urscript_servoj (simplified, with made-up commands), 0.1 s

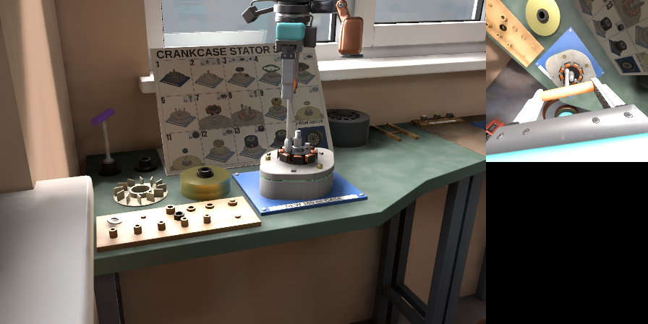R joints 17 1 97 0 82 166, 646 -172 217, 0 1 -100, -5 -100 -1, 89. Base. Camera 611 691 396, 14 -92 -36, -99 -15 -1
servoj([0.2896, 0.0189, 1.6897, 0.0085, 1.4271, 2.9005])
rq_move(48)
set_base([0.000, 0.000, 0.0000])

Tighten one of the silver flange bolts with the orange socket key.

servoj([0.2880, 0.0221, 1.6650, 0.0061, 1.4588, 2.8331])
rq_move(71)
set_base([0.000, 0.000, 0.0002])
